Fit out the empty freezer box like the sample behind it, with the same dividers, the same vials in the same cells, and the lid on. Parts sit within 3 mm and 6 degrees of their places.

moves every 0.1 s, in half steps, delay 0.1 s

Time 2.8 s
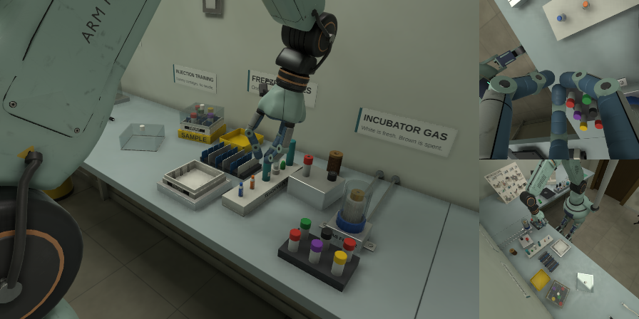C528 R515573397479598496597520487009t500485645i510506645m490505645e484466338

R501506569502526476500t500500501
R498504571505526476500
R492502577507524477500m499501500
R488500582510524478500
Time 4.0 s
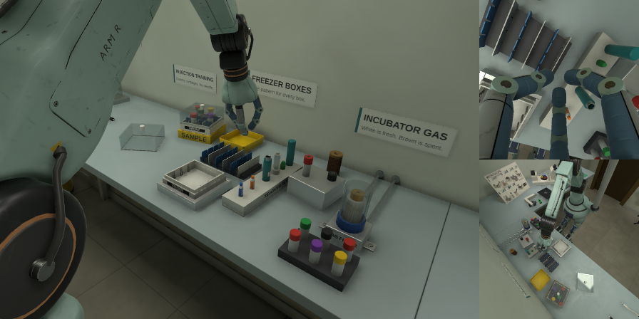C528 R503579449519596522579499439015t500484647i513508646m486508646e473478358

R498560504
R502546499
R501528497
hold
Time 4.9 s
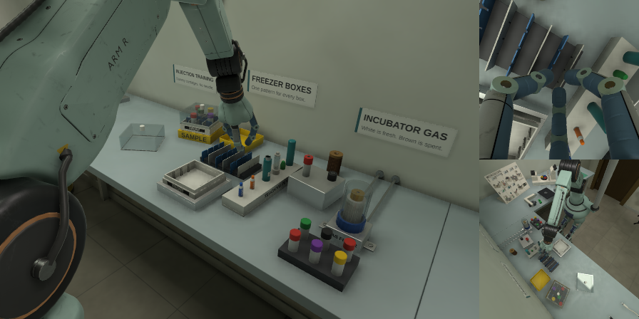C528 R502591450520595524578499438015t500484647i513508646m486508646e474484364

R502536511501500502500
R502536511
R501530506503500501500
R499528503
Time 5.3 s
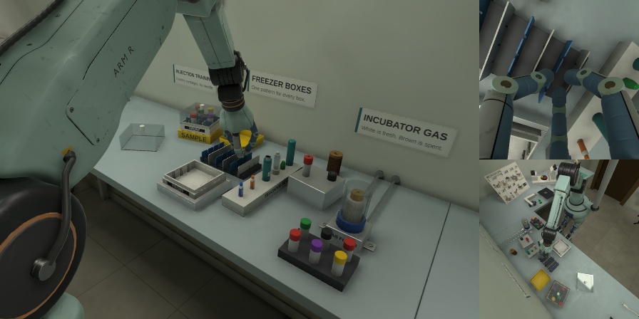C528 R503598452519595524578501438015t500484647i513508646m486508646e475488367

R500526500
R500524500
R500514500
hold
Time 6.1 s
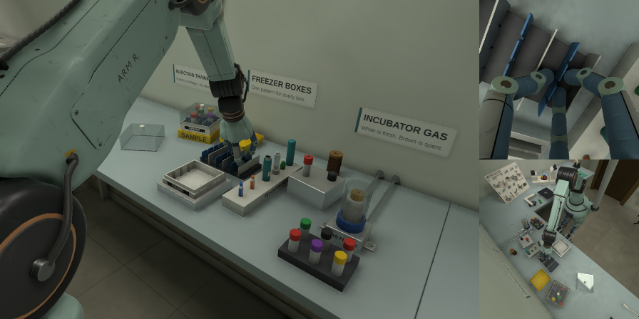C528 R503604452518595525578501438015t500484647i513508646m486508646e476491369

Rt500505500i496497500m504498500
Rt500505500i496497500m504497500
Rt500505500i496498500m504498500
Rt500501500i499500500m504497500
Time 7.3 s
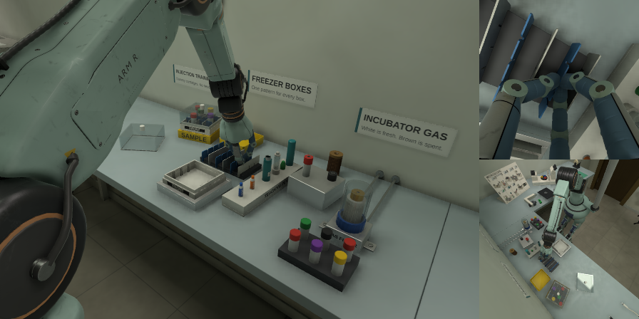C528 R503604452518595525578501438000t500493646i505504645m495504645e476491369

R499450498500498500500
R498436497498494501500
R489438490496480500500
R478452483492456498500
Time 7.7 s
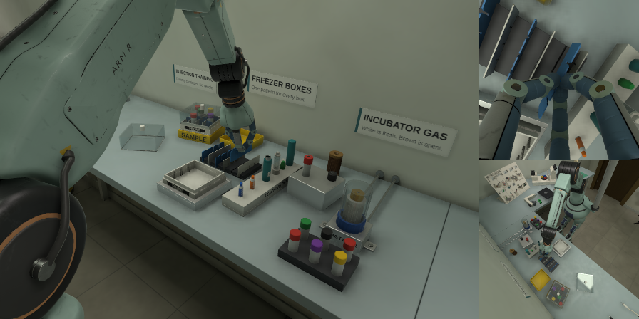C528 R502593452517595525581501441000t500494646i505504645m495504645e475486365

R469466474489440497500
R464476470489432497500
R464484470492432498500
R461488469492430498500
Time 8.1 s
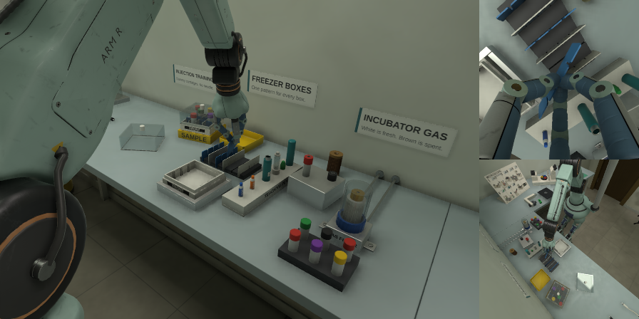C528 R495586446508597525598496482000t500494646i505504645m495504645e473479360

R460492468492430498500
R461494469492430498500
R463498468493430500500
R463500468494432501500
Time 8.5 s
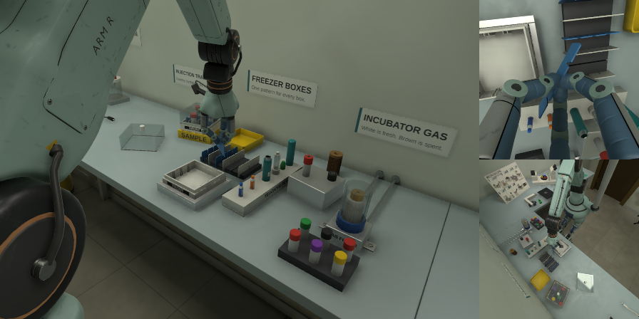C528 R486584439498598521594494534000t500494646i505504645m495504645e472474355

R465504472496436505500
R469506474495444507500
R473512478497454506500
R475518482499470505500
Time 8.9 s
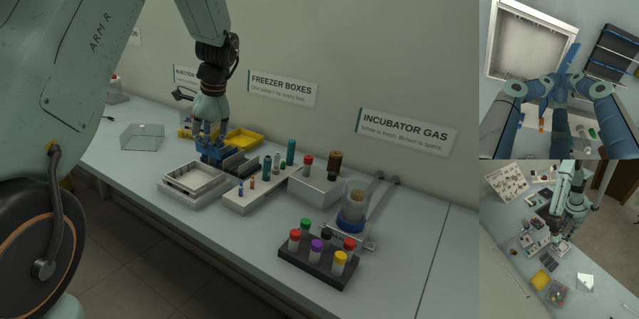C528 R479585433487598515570498571000t500494646i505504645m495504645e471473354

R482518485499482505500
hold
hold
hold
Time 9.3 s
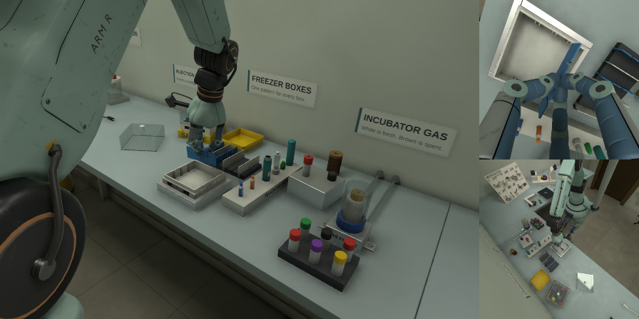C528 R476588430483598513562500579000t500494646i505504645m495504645e472473354

R499512498
R500522496
R500522496
R501516497
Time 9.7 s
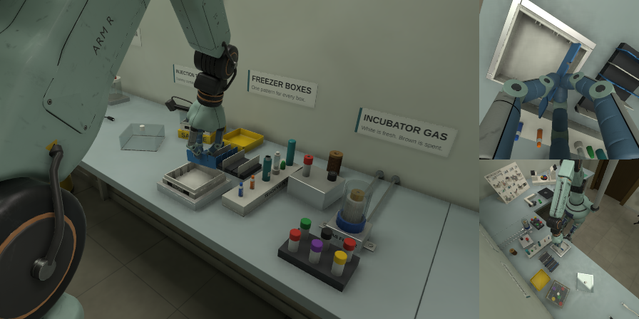C528 R476591430483598513562501578000t500494646i505504645m495504645e472474355

R500516500502500499500
R500514500
R498510501501500502500
R498506501502500503500
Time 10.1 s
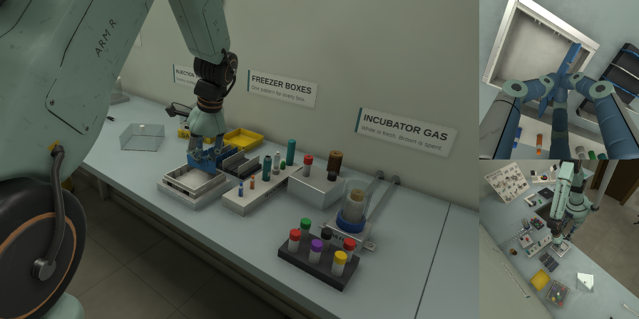C528 R476594430483598513562500579000t500494646i505504645m495504645e472475356

R500506500507500508500
R502508496510500513500
R505514497509500511500
R503520498
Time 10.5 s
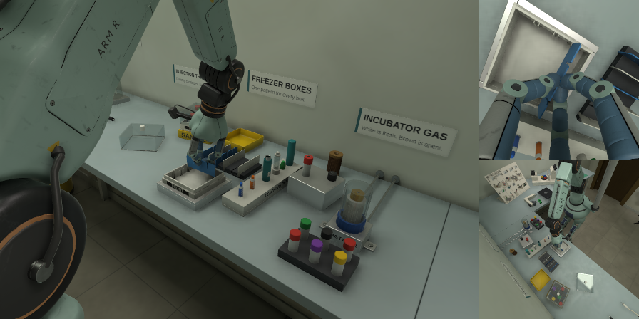C528 R476595430477596518562500578000t500494646i505505645m495505645e474476356

R500522500501500502500
R500522500501500502500
R500516500
R500510500
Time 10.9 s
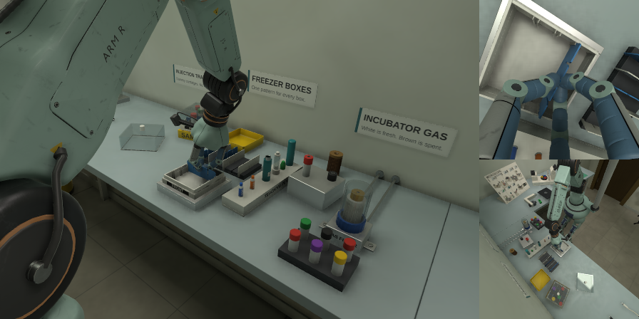C528 R476600430475595520562500579000t500494646i505504645m495505645e476478358

hold
hold
Rt500525483i471482474m528482474
Rt500509495i489493493m511493493
Rt500499500i501500500m499500500
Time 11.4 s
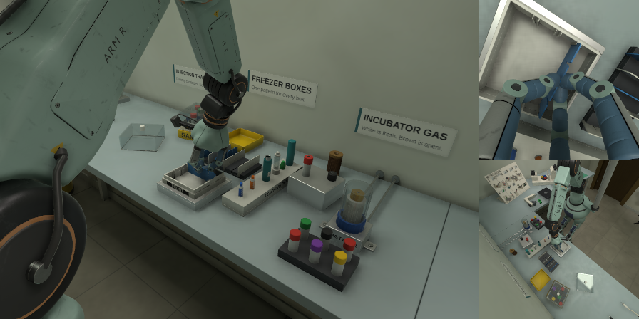C528 R476601430475595520562500578000t500493646i505505646m495505645e476479358

Rt500497500i502501500m498501500
Rt500496500i504502500m496502500
Rt500493500i506502500m494502500
Rt500493500i506502500m494502500
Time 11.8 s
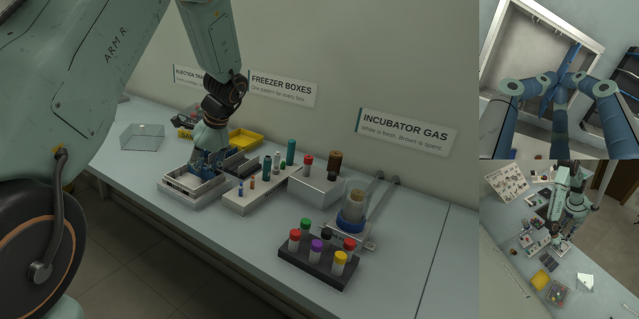C528 R476601430475595520562500578005t500489646i508507646m492507646e476479358

Rt500496500m495501501
hold
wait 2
R500498500
R500496500
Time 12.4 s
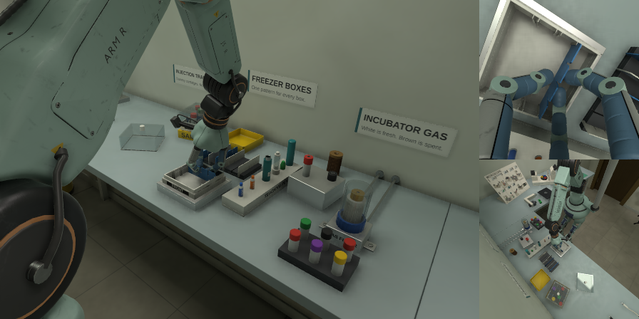C528 R476601430475595520562500578015t500484646i513508646m486508647e476479358

R500482500
R501466502500502500500
R506458510498514497500
R509458520496530493500
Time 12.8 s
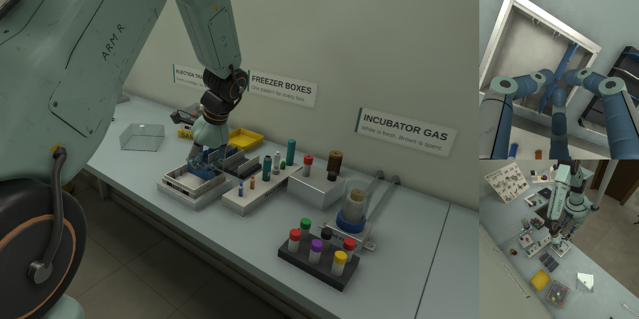C528 R476597430475595520562500578015t500484646i513508646m486508647e475477357

R512470528495546491500
R515482533496556493500
R517488537497562495500
R516492539498564497500
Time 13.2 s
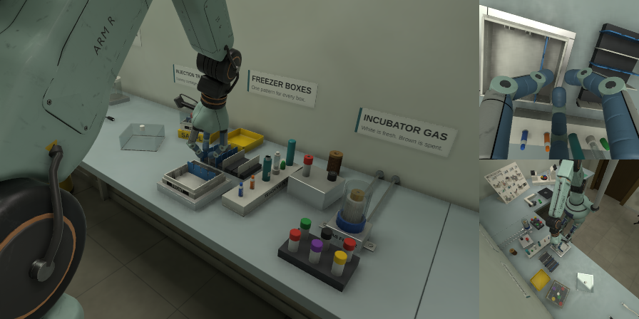C528 R480590436488597523586498551015t500484646i513508646m486508647e472475356

R516494539499564498500
R518496538500566500500
R518500538503566501500
R519502540505566501500
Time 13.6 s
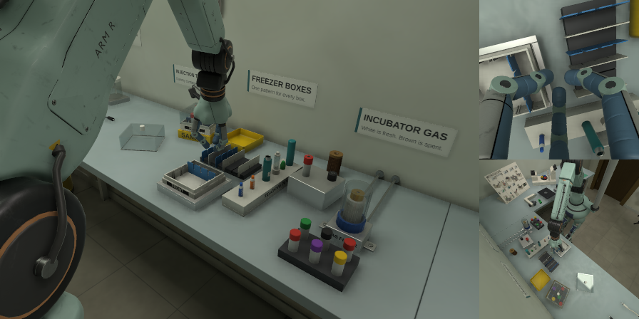C528 R483589444499597525599498511015t500484646i513508646m486508647e471477359

R519504540505564501500
R516504539505562501500
R516506535506558499500
R515510533508552498500
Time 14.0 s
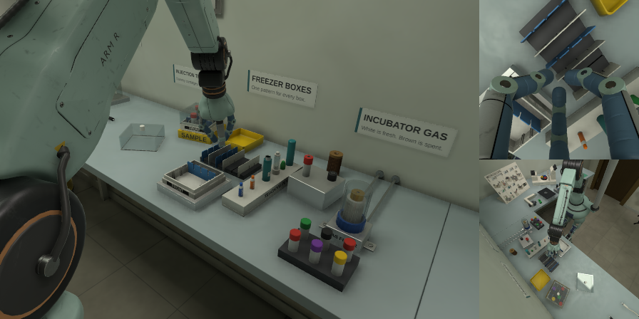C528 R488590453511596525591500459015t500484646i513508646m486508647e469484365

R512516528506536499500
R510520522503522498500
R507512512502512499500
R503504505502504499500
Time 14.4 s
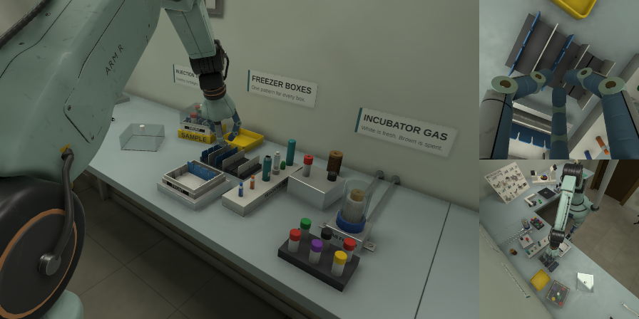C528 R490593458518595525579501439015t500484646i513508646m486508647e469488368

R500500500
hold
R500504500
R504522507
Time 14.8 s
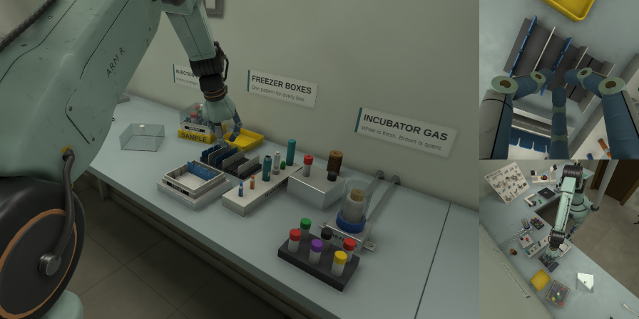C528 R491593459519595525578501438015t500484646i513508646m486508647e469489369

R507538512
R505540509
R501532502
R500526500
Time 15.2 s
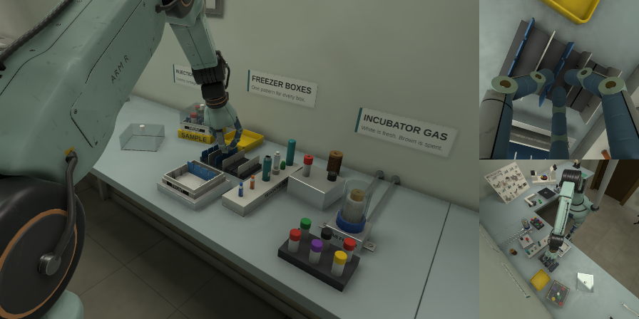C528 R492600461519595525578501438015t500484646i513508646m486508647e469493372

R500524500
R500516500
hold
hold
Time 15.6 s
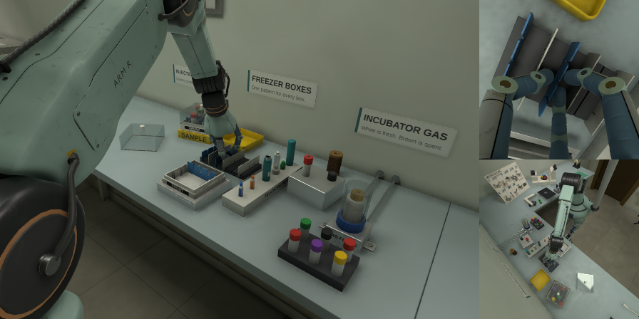C528 R492604461519595525578501438015t500484646i513508646m486508647e470496373

Rt500505500i497498501m504497500
hold
Rt500505500i496497500m505497500
Rt500505500i495497500m505497500
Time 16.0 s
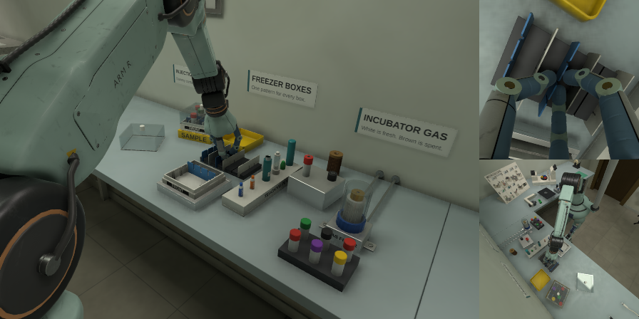C528 R492604461519595525578501438009t500488647i511507647m489506647e470496373

Rt500505500i495497500m505497500
Rt500500499i495497500m506497499
Rt500506497i492495495m509495495
Rt500519488i478486482m523486481
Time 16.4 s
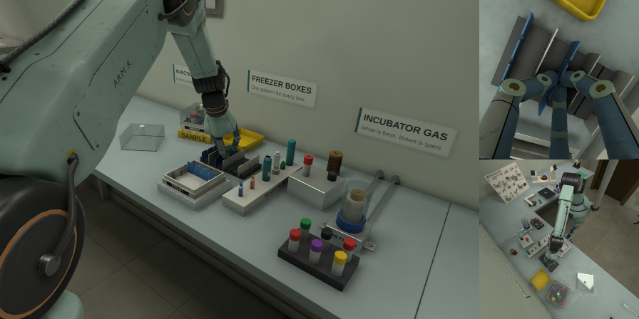C528 R492604461519595525578501438002t500489647i507505648m493505648e470496373

Rt500530478i467480466m534480465
Rt500532475i465479461m536479460
R500498500t500531477i465480463m535479462
R500484500
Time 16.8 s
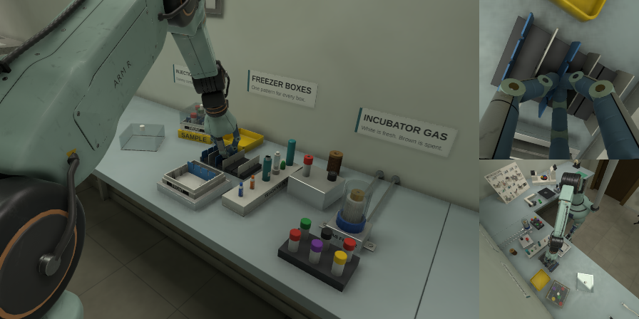C528 R492604461519595525578501438000t500493645i505503645m495504646e470496373

R500464500
R500448500500498500500
R498442497499494498500
R490446483497478499500
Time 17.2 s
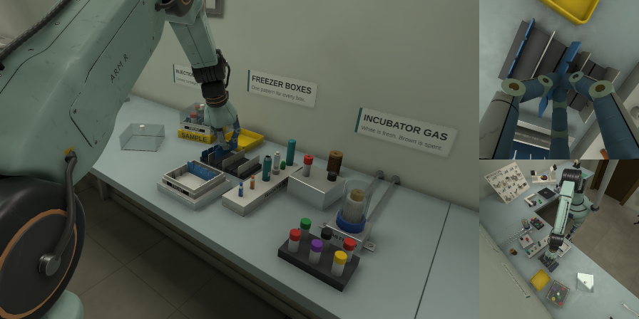C528 R491594460519595526580501440000t500493645i505504645m495504646e469490370

R481456464494458501500
R479466457493444500500
R477480453494440497500
R476488451493436495500
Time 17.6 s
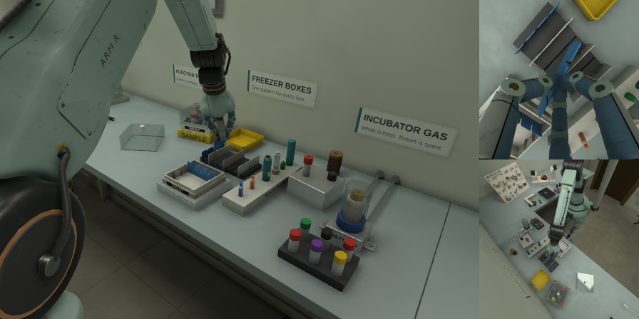C528 R487587453511596527594498467000t500493645i505504645m495504646e469482364

R476492451491436493500
R476494451491434493500
R473496451493434495500
R474500452493436495500
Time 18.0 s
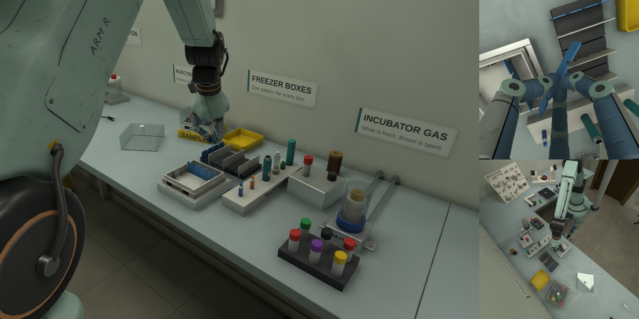C528 R482586443503597526599493515000t500493645i505504645m495504646e469475357

R476502451494436497500
R477504458492440502500
R478506459491442505500
R480508463492450507500
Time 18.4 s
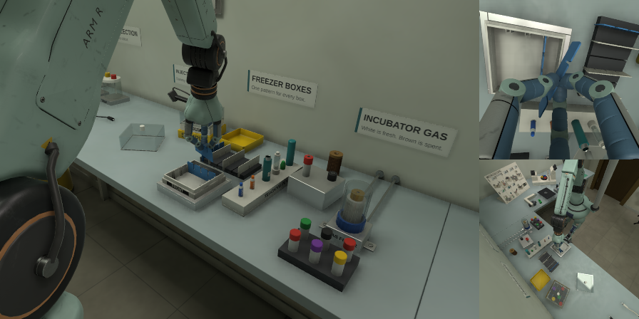C528 R477586433494598520582493557000t500493645i505504645m495504646e469471352

R482510466493458509500
R486518471495470507500
R489522477496482505500
R495516487499492503500
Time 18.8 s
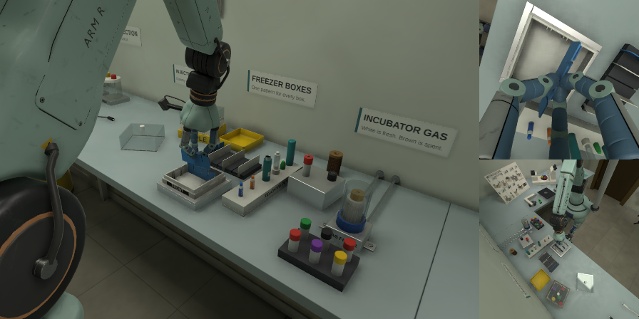C528 R473589425484598514563499578000t500493645i505504645m495504646e470471352

hold
R500500500
hold
hold
R498508501501502497500
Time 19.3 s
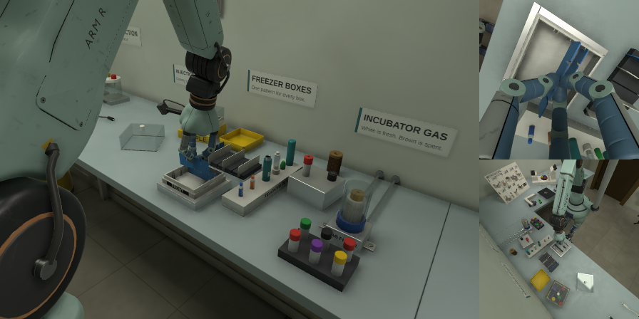C528 R472590425483598513562500579000t500493645i505504645m495504646e470471352

R498514501501502495500
R498516501
R498516501
R498512501
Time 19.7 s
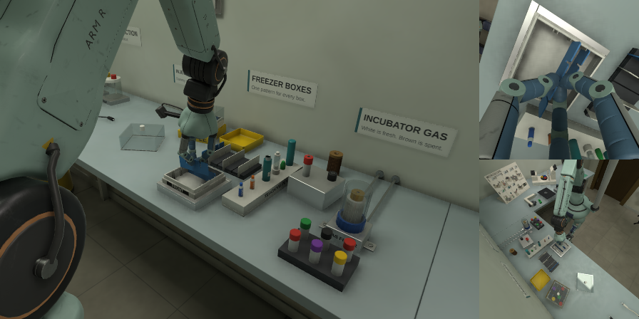C528 R472593425485598514562498578000t500493645i505504645m495504646e470472353

R498506501502500503500
R502506499507500508500
R505508497510500513500i468479465
R503514498509500511500
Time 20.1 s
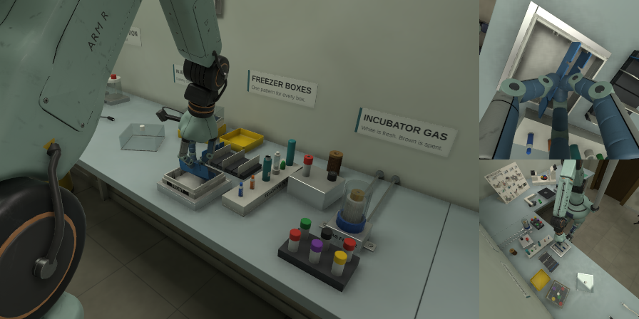C528 R472595425483597516562498578000t500493645i503504644m496504645e471472354

R503520498506500506500
R502522499
R500522500
R500516500
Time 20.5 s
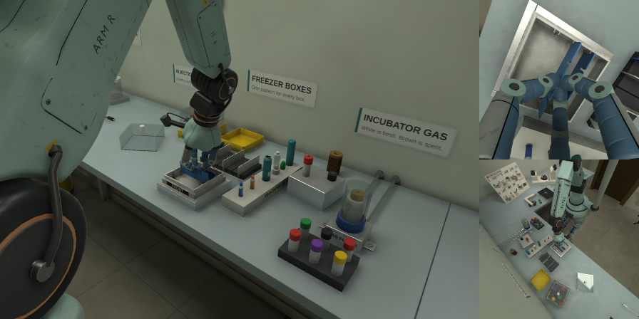C528 R472598425478595520562498578000t500493645i503504644m496504645e473474354

R499510498
hold
hold
Rt500523484i474483475m528483474
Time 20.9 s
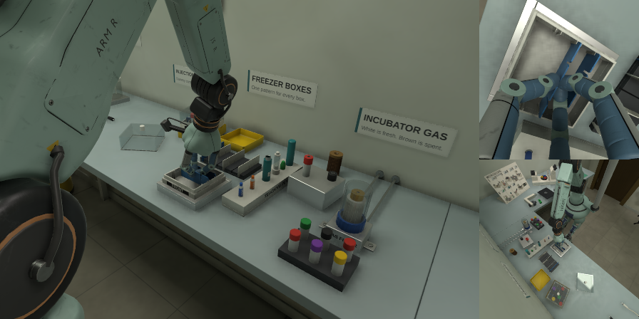C528 R472601424478595520562498578000t500493645i503504644m496504645e473475356

Rt500508495i490494493m511493493
Rt500499500i501500500m499500500
Rt500497500i502501500m497501500
Rt500495500i504502500m496502500
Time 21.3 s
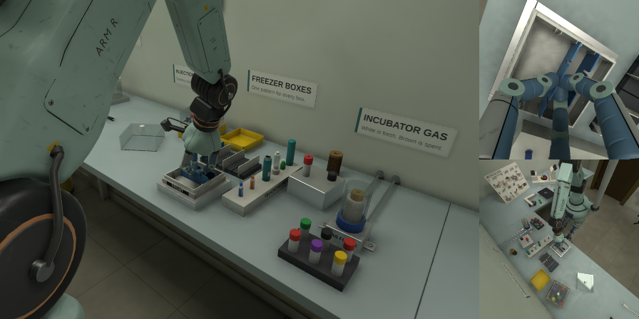C528 R472601424478595520562498578000t500491646i505505645m495505646e473475355

Rt500493501i506502501m494502500
Rt500494501i507502501m494502500
Rt500497501i506501501
hold
